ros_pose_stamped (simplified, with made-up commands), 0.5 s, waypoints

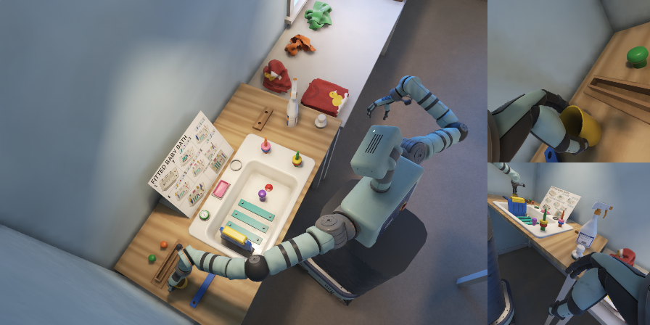R 267 -427 210, -21 38 -90, 87 50 0, 56, tips 13 5 105, 18 73 105, 4 73 106. L 427 758 134, 1 0 -100, 0 -100 0, 50, tips 13 -8 105, 18 -70 105, 4 -71 105. Base. Camera -4 644 1597, 37 -29 -88, -72 -69 -8
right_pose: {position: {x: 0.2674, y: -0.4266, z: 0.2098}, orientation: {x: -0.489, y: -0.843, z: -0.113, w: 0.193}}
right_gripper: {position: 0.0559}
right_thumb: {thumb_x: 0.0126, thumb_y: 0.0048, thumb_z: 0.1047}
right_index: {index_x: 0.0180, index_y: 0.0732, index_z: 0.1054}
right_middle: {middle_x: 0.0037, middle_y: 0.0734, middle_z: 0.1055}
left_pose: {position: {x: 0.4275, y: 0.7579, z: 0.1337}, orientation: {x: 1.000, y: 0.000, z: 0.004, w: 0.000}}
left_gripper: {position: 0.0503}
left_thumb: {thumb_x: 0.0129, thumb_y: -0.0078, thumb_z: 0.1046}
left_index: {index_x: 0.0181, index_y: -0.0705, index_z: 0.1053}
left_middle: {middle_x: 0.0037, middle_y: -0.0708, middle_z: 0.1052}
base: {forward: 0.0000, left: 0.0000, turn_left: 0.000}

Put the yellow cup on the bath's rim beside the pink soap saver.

right_pose: {position: {x: 0.2675, y: -0.4271, z: 0.2095}, orientation: {x: -0.488, y: -0.842, z: -0.117, w: 0.198}}
right_gripper: {position: 0.0564}
right_thumb: {thumb_x: 0.0126, thumb_y: 0.0047, thumb_z: 0.1042}
right_index: {index_x: 0.0180, index_y: 0.0734, index_z: 0.1054}
left_pose: {position: {x: 0.4426, y: 0.7222, z: 0.1757}, orientation: {x: 0.999, y: -0.050, z: 0.000, w: 0.004}}
left_gripper: {position: 0.0354}
left_thumb: {thumb_x: 0.0137, thumb_y: -0.0199, thumb_z: 0.1036}
left_index: {index_x: 0.0170, index_y: -0.0606, index_z: 0.1047}
left_middle: {middle_x: 0.0037, middle_y: -0.0650, middle_z: 0.1041}
base: {forward: -0.0001, left: -0.0002, turn_left: -0.001}
